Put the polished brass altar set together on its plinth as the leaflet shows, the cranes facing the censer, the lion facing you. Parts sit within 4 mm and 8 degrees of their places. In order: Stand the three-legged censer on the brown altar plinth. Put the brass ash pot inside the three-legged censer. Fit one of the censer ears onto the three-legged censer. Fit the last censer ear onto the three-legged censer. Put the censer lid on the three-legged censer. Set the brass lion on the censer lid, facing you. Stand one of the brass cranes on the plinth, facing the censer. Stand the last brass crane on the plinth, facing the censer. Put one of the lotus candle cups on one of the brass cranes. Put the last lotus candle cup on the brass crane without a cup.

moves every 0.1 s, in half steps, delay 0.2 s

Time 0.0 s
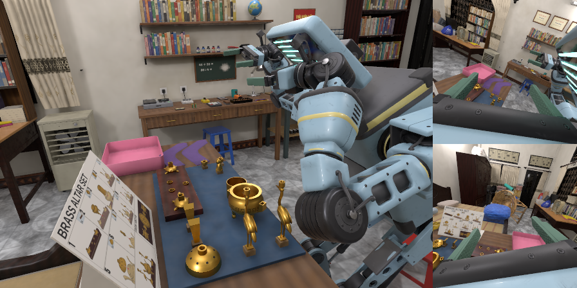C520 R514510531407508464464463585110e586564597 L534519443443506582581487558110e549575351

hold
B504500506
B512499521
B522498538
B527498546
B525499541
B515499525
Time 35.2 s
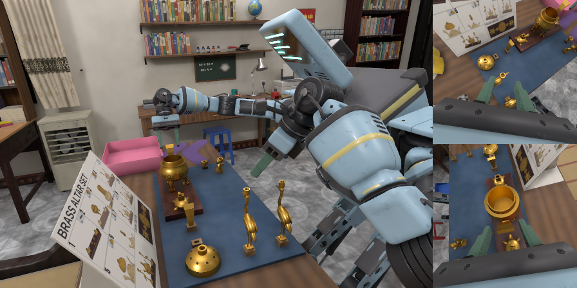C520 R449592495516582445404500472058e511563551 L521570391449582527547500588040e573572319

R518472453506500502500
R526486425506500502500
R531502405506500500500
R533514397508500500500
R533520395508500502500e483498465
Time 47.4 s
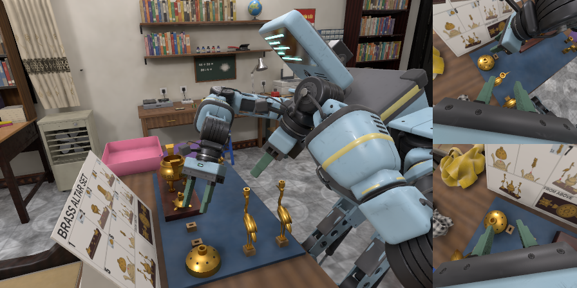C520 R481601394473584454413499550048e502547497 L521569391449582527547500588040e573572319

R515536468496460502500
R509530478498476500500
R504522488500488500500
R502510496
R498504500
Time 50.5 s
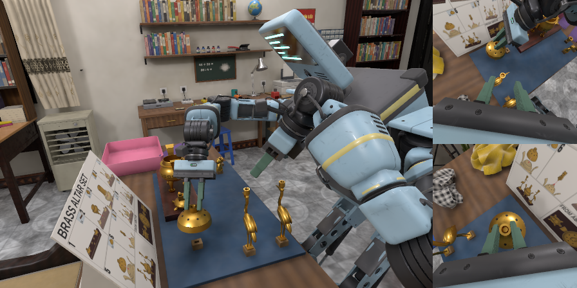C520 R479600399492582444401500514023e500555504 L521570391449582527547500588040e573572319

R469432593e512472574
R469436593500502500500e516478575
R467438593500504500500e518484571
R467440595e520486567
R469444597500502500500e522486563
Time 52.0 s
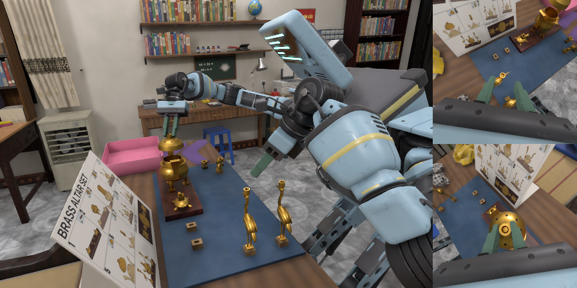C520 R454575473488582444402500522023e515550554 L521570391449582527547500588040e573572319

R500522502
R500508500
hold
hold
hold
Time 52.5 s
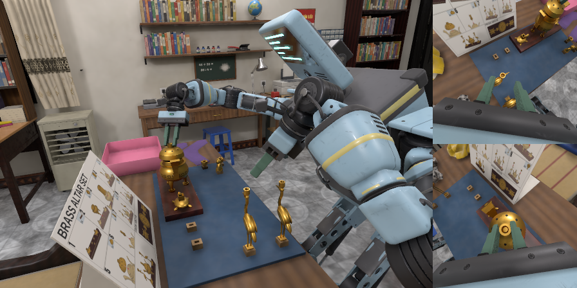C520 R453584475487582444403500522023e516555557 L521570391449582527547500588040e573572319

hold
hold
R500496500
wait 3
R502500500506502500500
R502504500512504498500
R502510500
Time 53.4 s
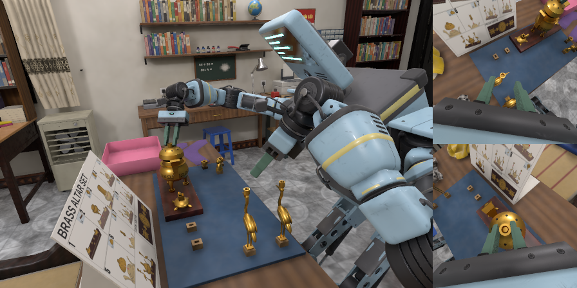C520 R453583475487582445403500523023e516555557 L521570391449582527547500588040e573572319

R500516500
R500516500
R502514500
R502514500
R500514500
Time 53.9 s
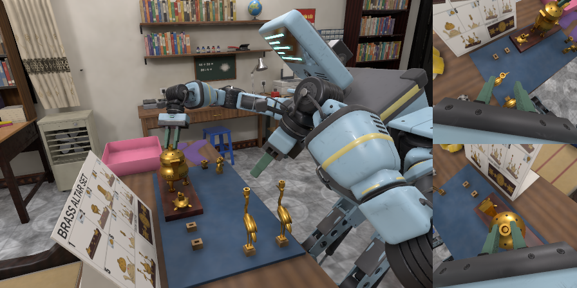C520 R453587475487585449403500524023e515555556 L521570391449582527547500588040e573572319

R500512502
R500508502
R500504500
hold
hold
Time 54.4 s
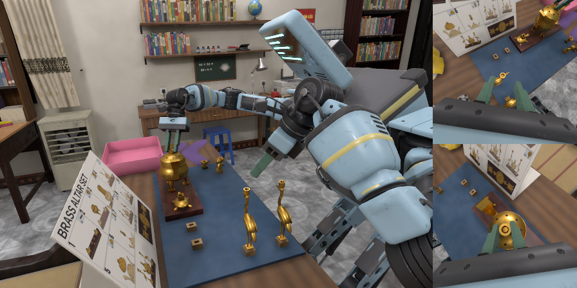C520 R453590475487585449403500524023e515556557 L521569391449582527547500588040e573572319

R500502500500500500524
hold
hold
hold
R500494502
R500482504
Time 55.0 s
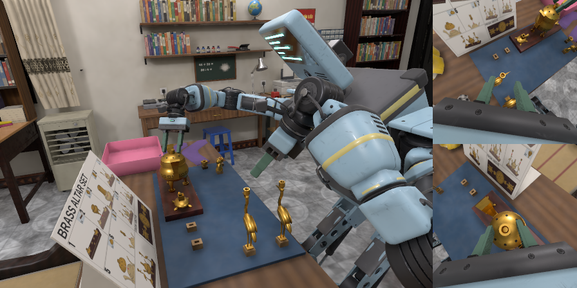C520 R454590475487585449403500524047e515556556 L521570391449582527547500588040e573572319

R508468512
R517458523500496500500
R537462539500490500503
R558480558500482500500e542500551
R576504572500476500500e558510566
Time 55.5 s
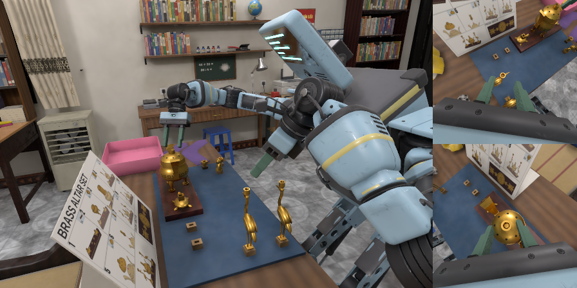C520 R455584478488585449403500523047e517555558 L521570391449582527547500588040e573572319

R585524579500472500500e570516570
R589540579502470500500
R588548577502470498500
R586558575502470498500
R580566571500470498500
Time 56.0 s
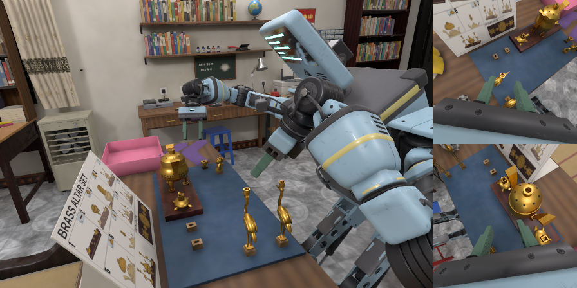C520 R475586496498585448400499501050e533558575 L521570391449582527547500588040e573572319

R568574560500474498500
R551578544502478498500
R533570525502482498500
R518548509500490500500
R506526500
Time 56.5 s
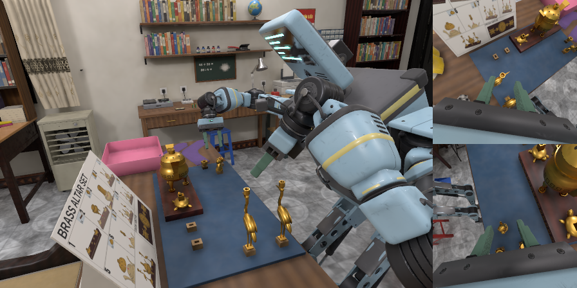C520 R495604514512585449403500477050e551564586 L521569391449582527547500588040e573572319

R502510500
hold
hold
hold
R500506498
R502514494500498498500
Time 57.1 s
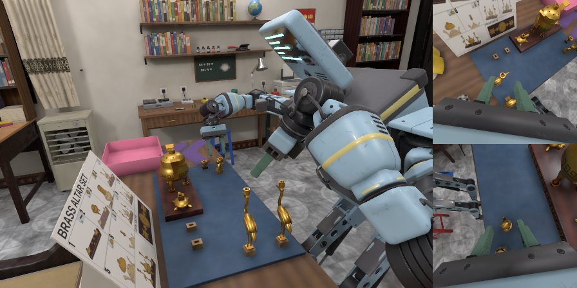C520 R497611515515585450404500472050e553565587 L521570391449582527547500588040e573572319

R504526492
R502534490
R502536488500498500500
R504532490
R502524494
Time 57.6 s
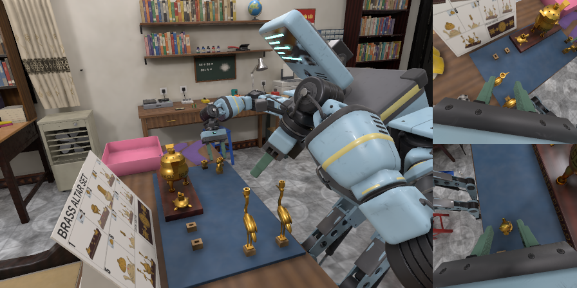C520 R498617513516585450404501471050e552565586 L521570391449582527547500588040e573572319

R502514496500500500460
R500506498500500500460
R500502500500500500460
R500500500500500500472
hold
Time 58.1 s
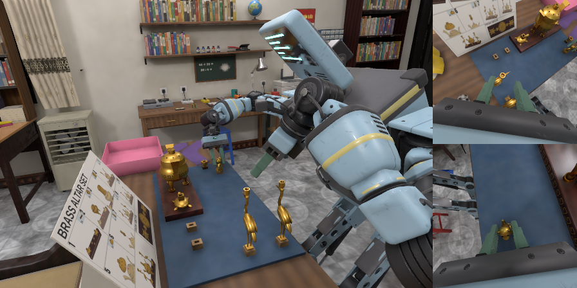C520 R498622511516585450404501470025e551566586 L521570391449582527547500588040e573572319

R500492500
R500480500
R498462498500504500500
R494446494500512500500
R489432484500524500500
R479426471500538500500
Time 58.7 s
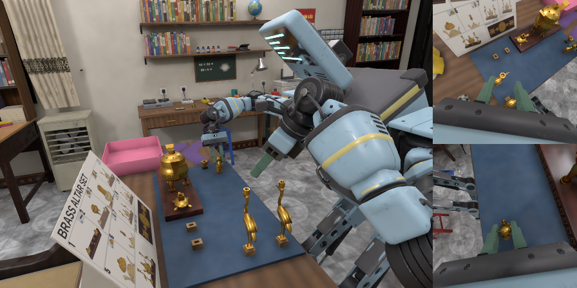C520 R498617511516585450404501472025e551565586 L521570391449582527547500588040e573572319

R469424463500548500500
R463424457498554500500
R458426453498556500500
R456430451500556500500e457478479 Le500500500
R452432450500558500500
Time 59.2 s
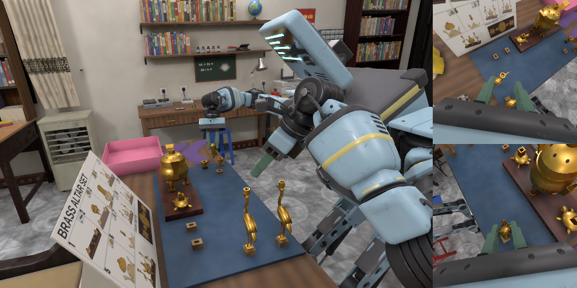C520 R491598503497585448400501508025e549563585 L521570391449582527547500588040e573572319

R448434450500558502500
R444442452500556500500
R440444452498556500500
R436452452498558500500
R431458454500558500500
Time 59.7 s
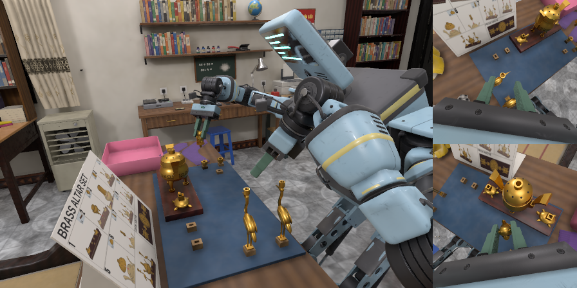C520 R478580490471586458418500557025e534556576 L521570391449582527547500588040e573572319

R427472456500556500500e442462428
R427484462500552502500e450464426
R441502474500542502500e464478443
R456514485500530500500
R476520493500516500500
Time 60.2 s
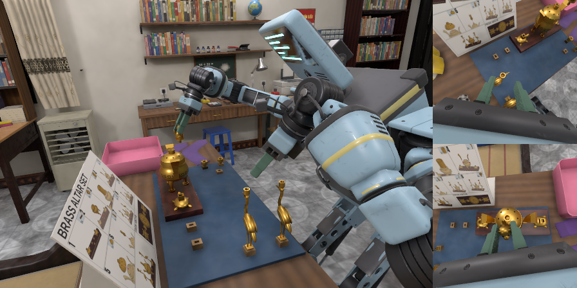C520 R459571478453586478457500591025e517546557 L521570391449582527547500588040e573572319

R492516498
R500508500
hold
hold
hold
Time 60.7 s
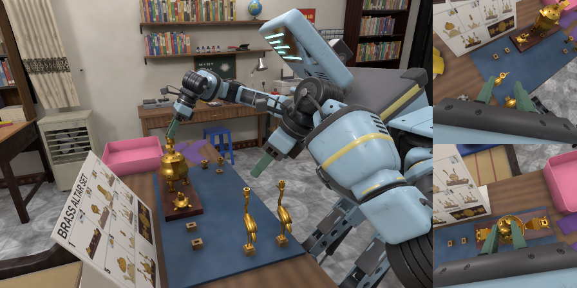C520 R453574475450585485471499596025e514546551 L521570391449582527547500588040e573572319

hold
hold
R500500502
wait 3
R498502500
R496504502502500500500
R498508502
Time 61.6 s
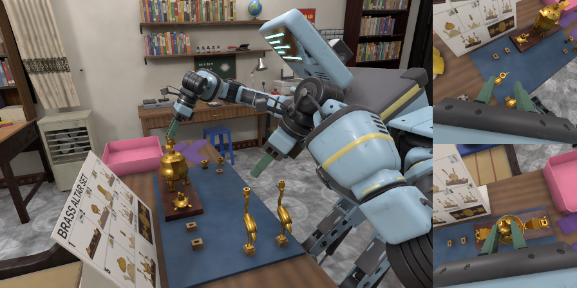C520 R453575476450585485471499596025e514546551 L521570391449582527547500588040e573572319

R500510500
R500514500
R500514500
R500514500
R500512500
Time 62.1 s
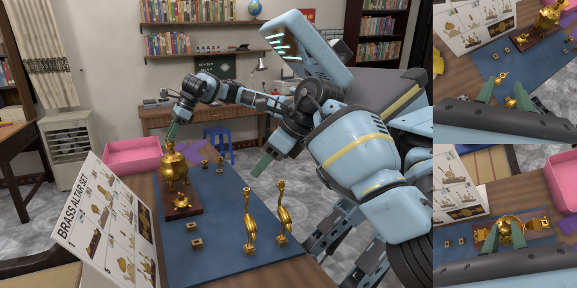C520 R452578476450586486471499596025e513547551 L521570391449582527547500588040e573572319

R500510500
R502508500
hold
R500502500
hold
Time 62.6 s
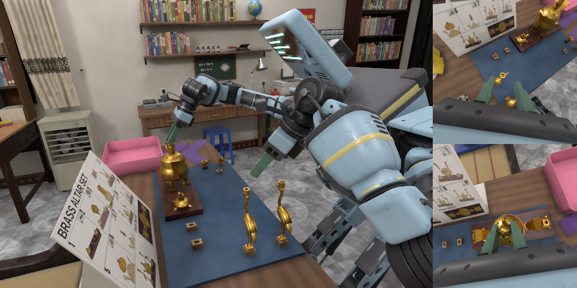C520 R452580476450585486471498596025e513549552 L521570391449582527547500588040e573572319

hold
R500502500502500500525
hold
hold
hold
R502494500 L496502500
